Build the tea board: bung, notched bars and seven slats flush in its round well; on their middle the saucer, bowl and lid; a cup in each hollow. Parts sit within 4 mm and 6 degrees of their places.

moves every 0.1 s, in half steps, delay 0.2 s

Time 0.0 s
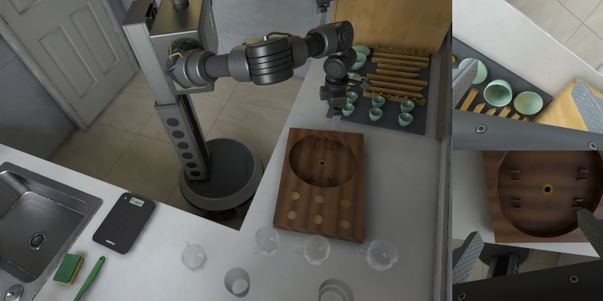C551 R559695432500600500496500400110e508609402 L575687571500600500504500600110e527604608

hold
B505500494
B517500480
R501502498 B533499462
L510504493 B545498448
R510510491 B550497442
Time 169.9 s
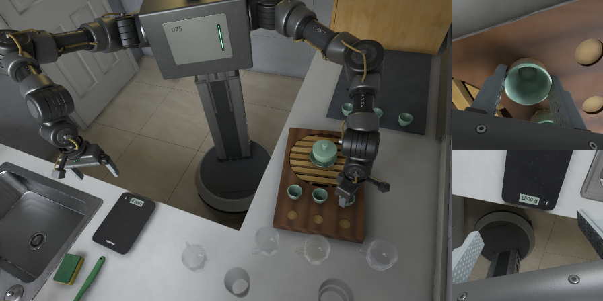C551 R368680380500600500400500499110e335595430 L564736372500600500429500429048e573640426

L500502500
hold
hold
L500502500500500500511
hold
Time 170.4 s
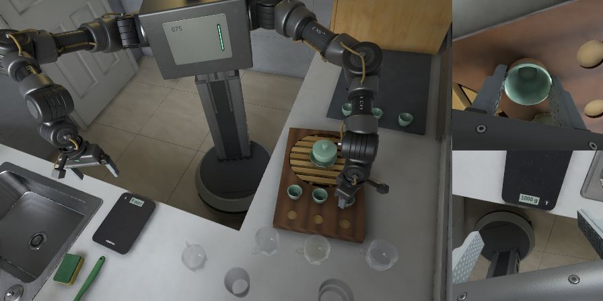C551 R368680381500600500400500499110e335595430 L563737372500600500429500429048e573640426

hold
hold
L500490500
L500476500
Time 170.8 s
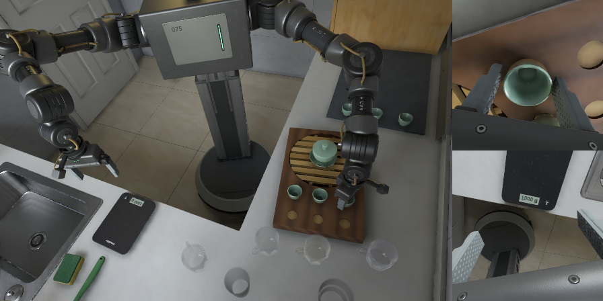C551 R368680380500600500400500499110e335595430 L564738372500600500429500429059e573641426

L501460502
L503448503
L518448520
L540460544
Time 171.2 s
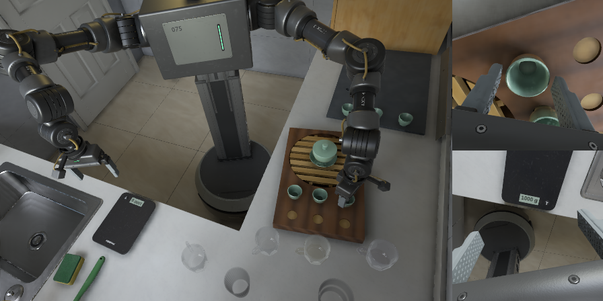C551 R368680380500600500400500499110e335595430 L564731372500600500429500429059e575636427

L565476570501500502504
L583488590
L593498602e584486598
L594504603
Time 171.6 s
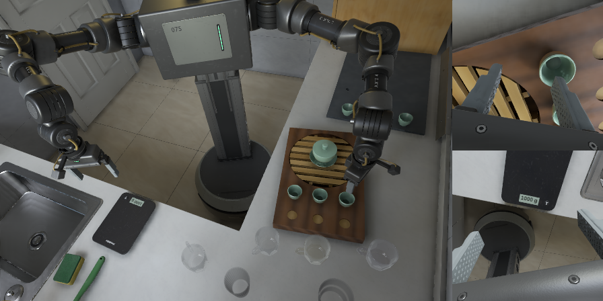C551 R368680380500600500400500499110e335595430 L578725387500600500429500429063e589632439

L591506602
L591506602
L594506603
L593506602
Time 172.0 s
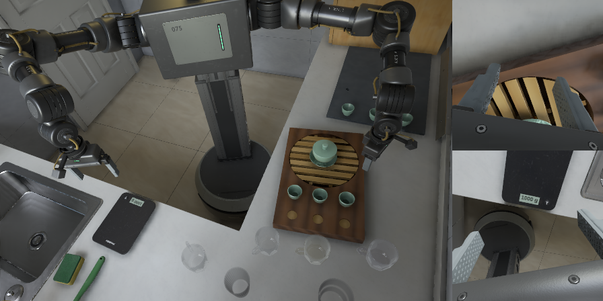C551 R368680380500600500400500499110e335595430 L594726406500600500429500429063e603631460

L594506603
L594506603
L593506602
L596506603
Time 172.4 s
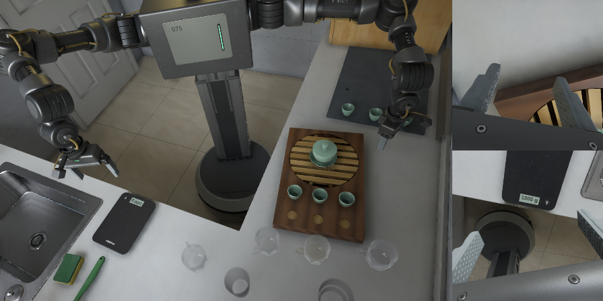C551 R368680381500600500400500499110e335595430 L613727427499600500429500429063e610632481

L591506600
L588506597
L578504585
L565502570
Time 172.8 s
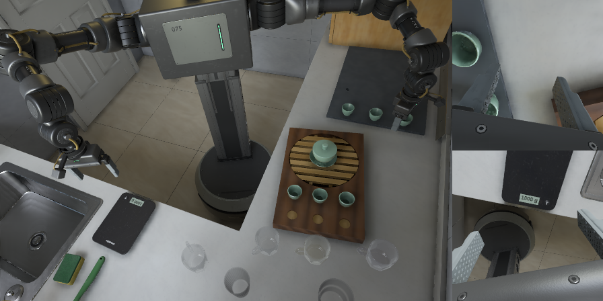C551 R368680381500600500400500499110e335595430 L631728447499600500429500429063e612633498

L548502550
L531502534499500498500e501508518
L516502520
hold
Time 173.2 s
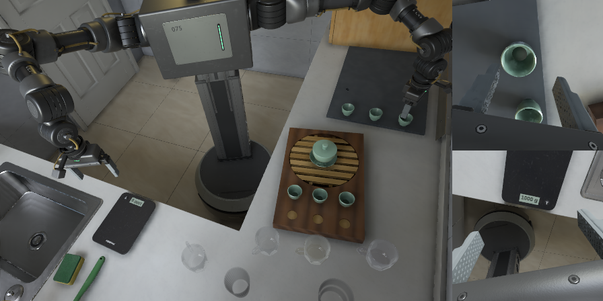C551 R368680381500600500400500499110e335595430 L642729459499600500429500429063e612633505

L502498501
hold
hold
L498510501
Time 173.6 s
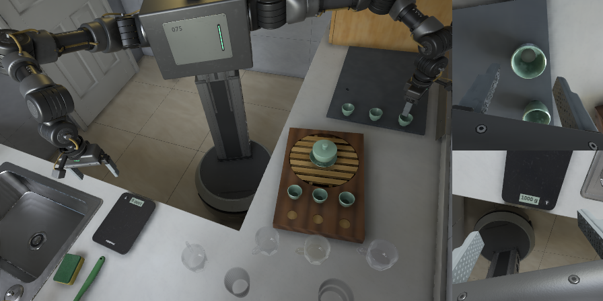C551 R368680381500600500400500499110e335595430 L643729460500600500429500429063e612634506

L500522500
L499540498
L499550498
L499552498
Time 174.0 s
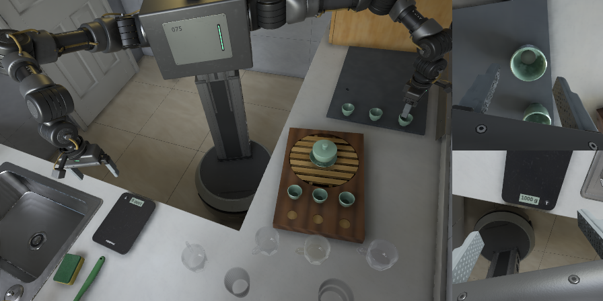C551 R368680381500600500400500499110e335595430 L643735460500600500429500429063e612634504

L500544500
L500532500
L498522501
hold
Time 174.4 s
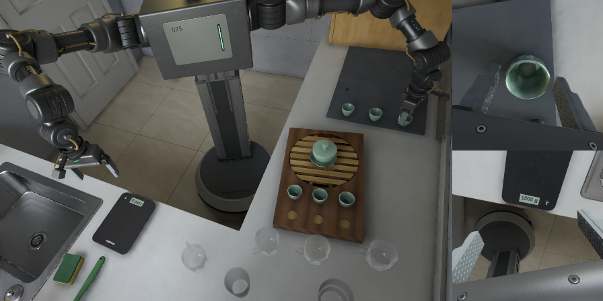C551 R368680380500600500400500499110e335595430 L643743460500600500429500429063e612635499

hold
L500500500
L500500500500500500483
hold
hold
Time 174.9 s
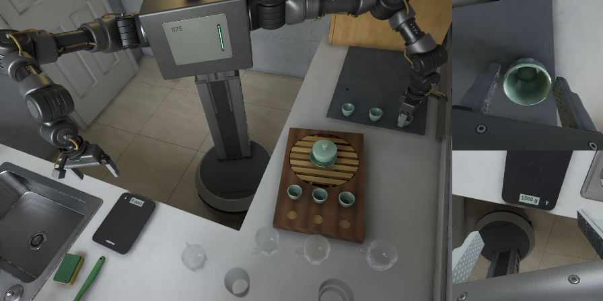C551 R368680381500600500400500499110e335595430 L642744460500600500429500429063e612635498

hold
hold
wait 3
L500484500
L498468499
